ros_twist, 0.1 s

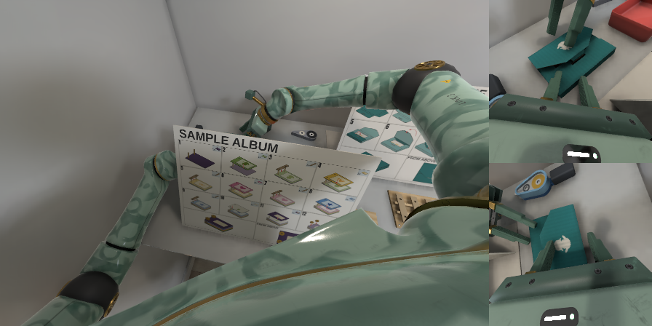R 551 -170 39, 27 59 -76, 83 -54 -13, 62. L 498 -73 26, 30 -78 -55, -95 -17 -27, 33. Base. Camera 134 -24 544, 50 -19 -85, -36 -93 0

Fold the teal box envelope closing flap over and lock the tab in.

right_twist: {linear: {x: -0.012, y: 0.004, z: -0.008}, angular: {x: 0.02, y: 0.02, z: -0.01}}
right_gripper: {position: 0.063}
left_twist: {linear: {x: 0.000, y: 0.000, z: 0.000}, angular: {x: 0.00, y: 0.00, z: 0.00}}
left_gripper: {position: 0.032}
cmd_vel: {linear: {x: 0.000, y: 0.000}, angular: {z: 0.00}}
